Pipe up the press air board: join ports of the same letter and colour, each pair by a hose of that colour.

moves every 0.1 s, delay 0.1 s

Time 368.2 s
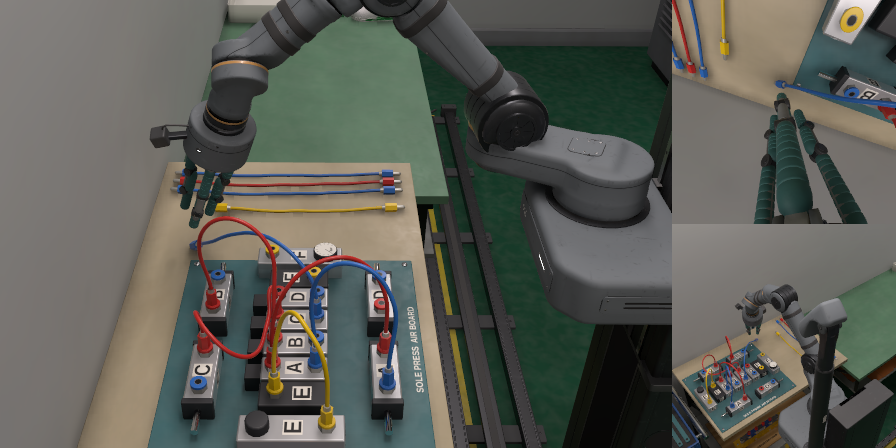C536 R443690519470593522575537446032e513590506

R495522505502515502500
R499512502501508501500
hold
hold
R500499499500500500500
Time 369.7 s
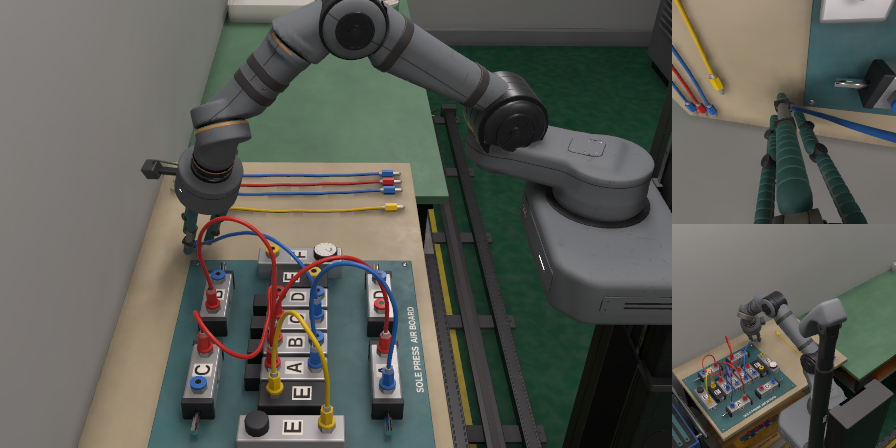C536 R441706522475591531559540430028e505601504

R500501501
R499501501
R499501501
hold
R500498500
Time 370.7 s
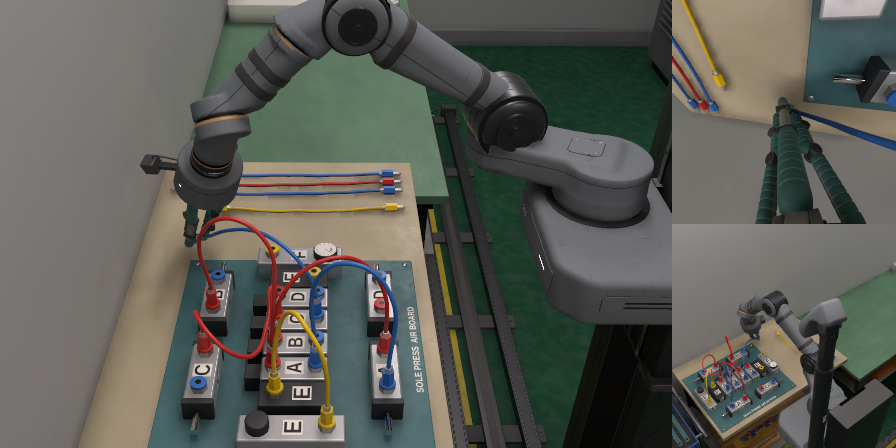C536 R442700521474591531559540430017e508597504

R500487497
hold
hold
hold
hold
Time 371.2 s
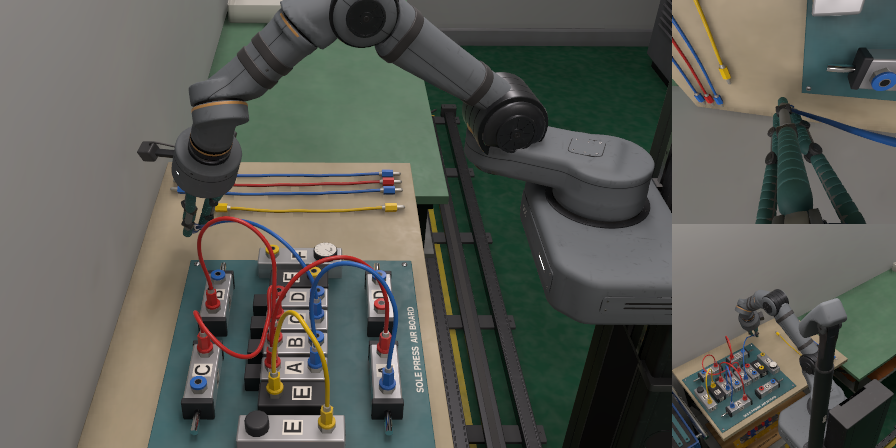C536 R442696520475591532559540430017e509595503

hold
hold
hold
hold
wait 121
R500493500498494499500
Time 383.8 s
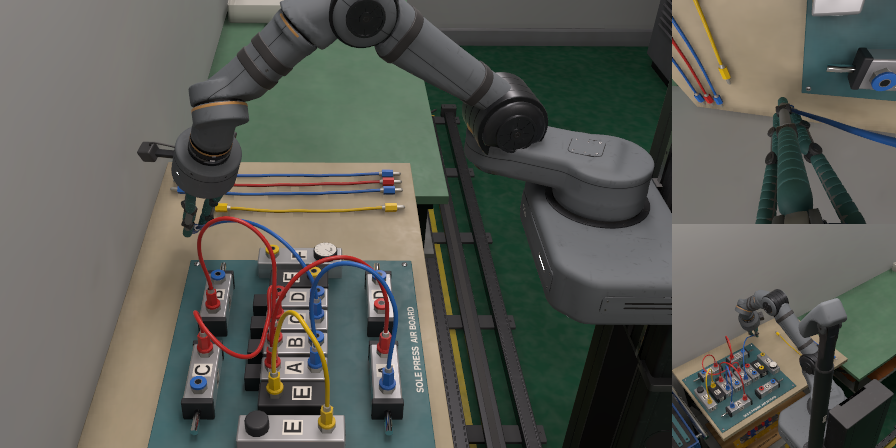C536 R442696520475591532559540430017e509595503

R500485500496487497500
R500476501495479494500
R500470500494474492500
R501468496494471492500
R503470490495470493500
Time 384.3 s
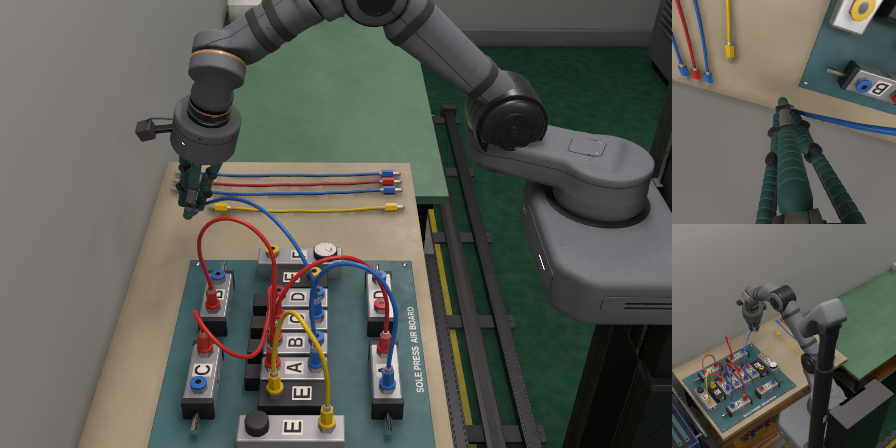C536 R442685520475596516582529451017e513590509

R506472484497469496500
R509473479498468498500
R511474477499468498500
R511475477499469498500
R511475477500468498500
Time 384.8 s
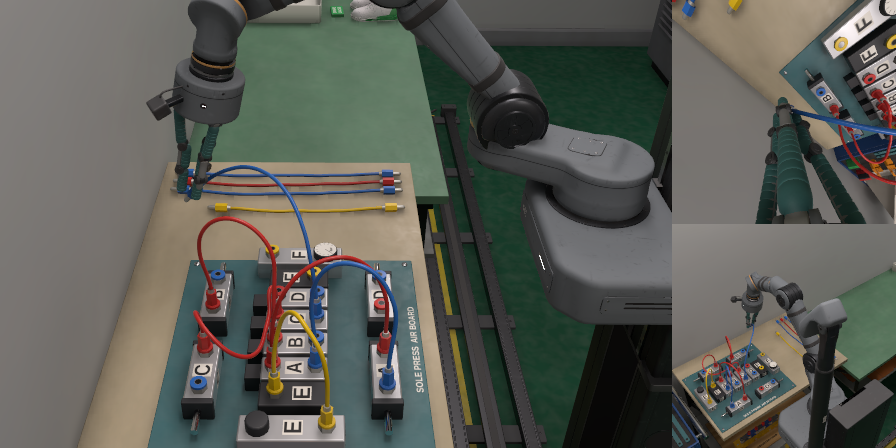C536 R446668508478598496597522510017e520585513

R511475477500468498500
R512475477500469498500
R512476477500469498500
R512475477500468498500
R511475477500468498500
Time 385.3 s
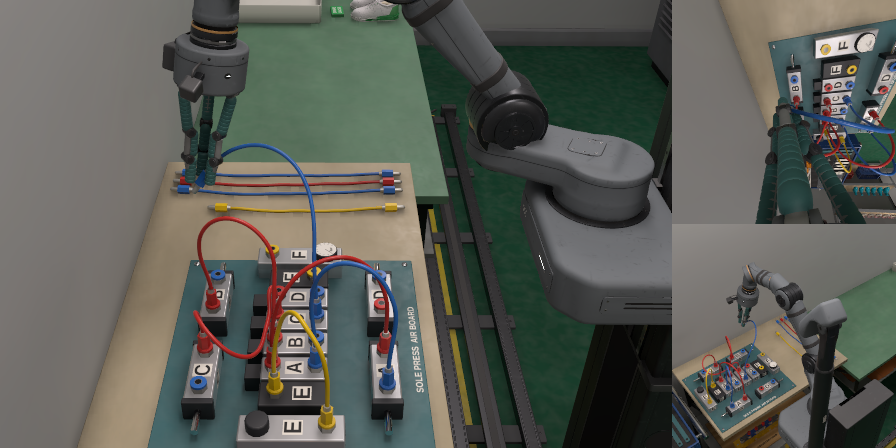C536 R453654496487598486575519563017e521583510

R511476477500469498500
R512477476501469498500
R511482474503468497500
R509488470504468497500
R505497463505469498500
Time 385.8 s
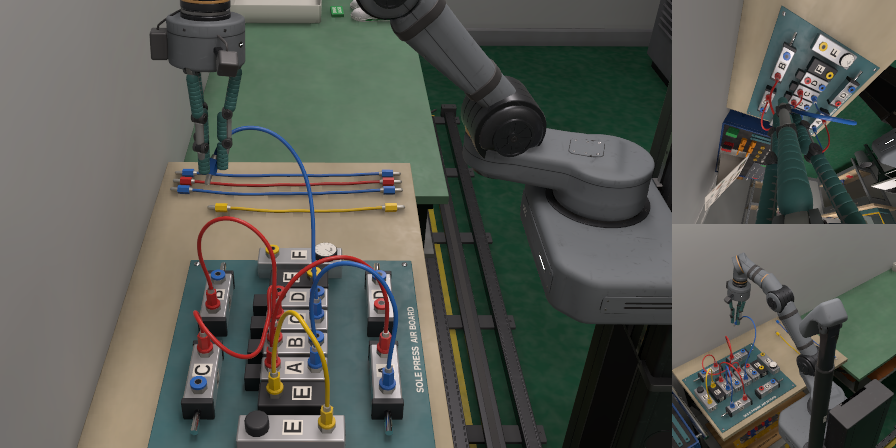C536 R458643484498599483533516593017e516586503

R503504459506469498500
R501510456508469499500
R500515455510471500500
R498520456512474501500
R495523459513478503500
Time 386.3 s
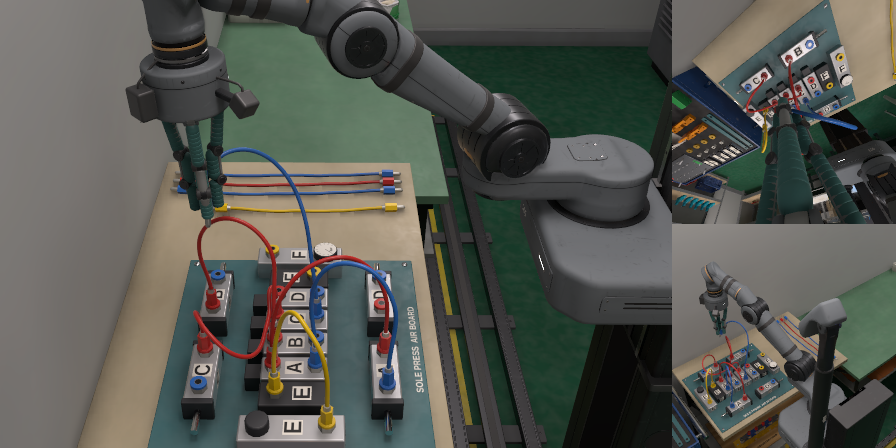C536 R458649458506600501474500597017e506598473

R493526463514482505500
R492528466514484506500
R491528466513485507500e507521462
R491529466513486508500e508523464
R492531471512488508500e509523471
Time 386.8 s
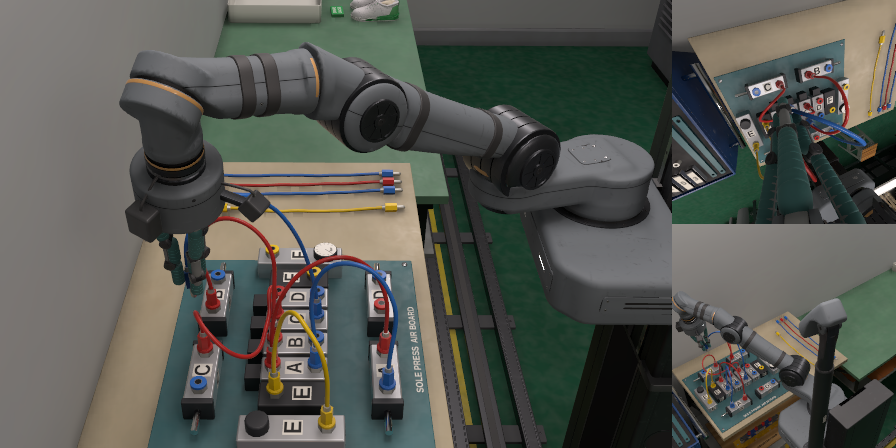C536 R455662441494597525450475583017e507606454

R493532476511490508500e510525479
R496533486508494507500
R498534493506497506500
R501533499505498505500
R504529500504499504500
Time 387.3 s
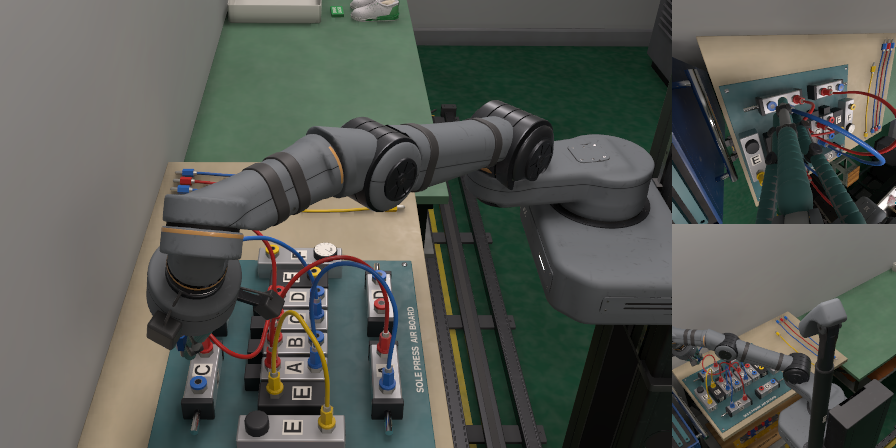C536 R453682432477588541444453568017e512621443

R508522502502500502500
R511514503
R508506502
hold
hold
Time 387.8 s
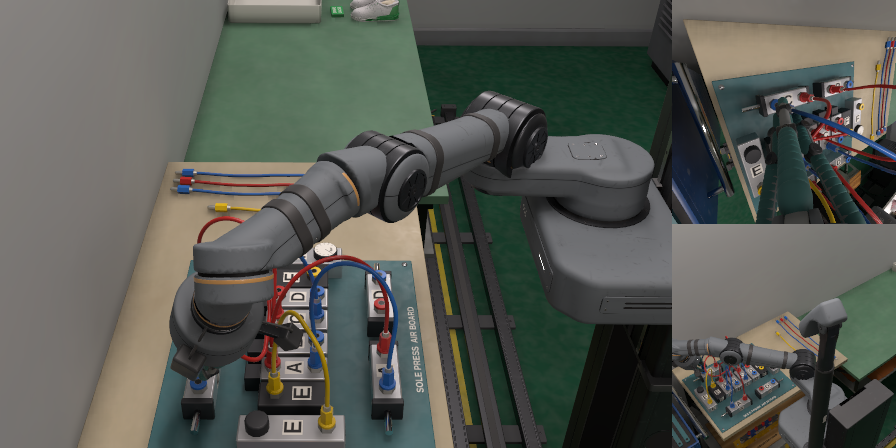C536 R456689433475587543445451568017e514625445

hold
R500500500
hold
hold
hold
R500504500501500500500
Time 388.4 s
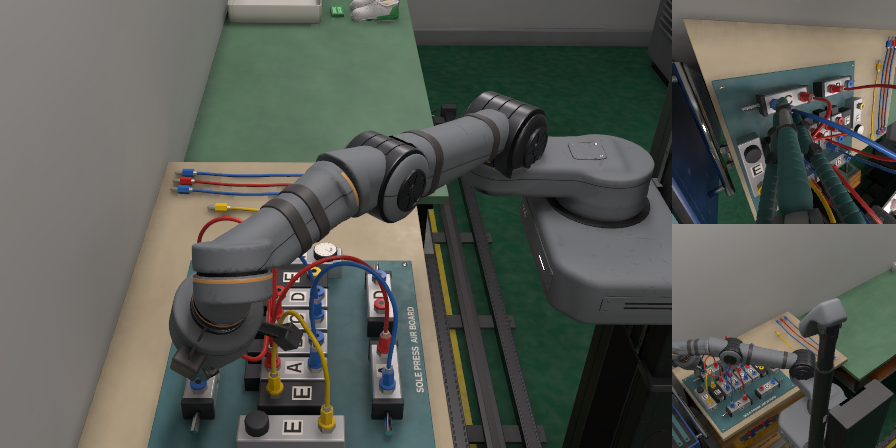C536 R456689433475587543445451568017e514625445

R500507500
R500508500
R500508500
R500508500
R500509500500500499500
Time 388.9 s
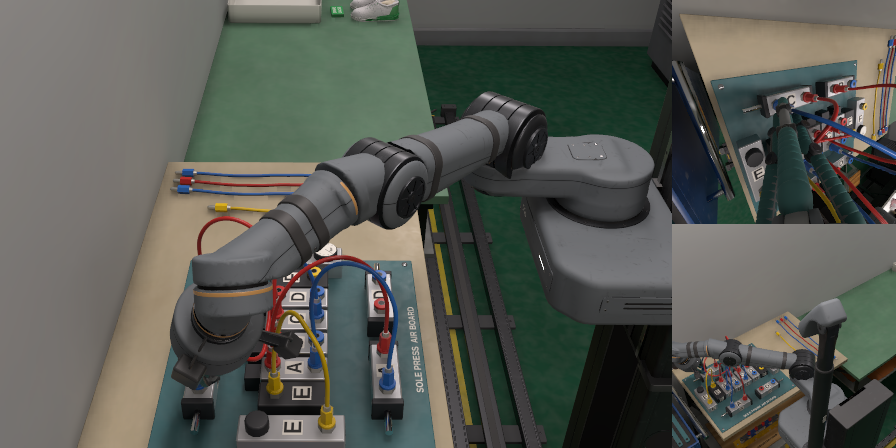C536 R456692433475586544445450567017e514627444

R501514501500500498500
R501518501499500497500
R502517501499501497500
R502518501499501496500
R502517501
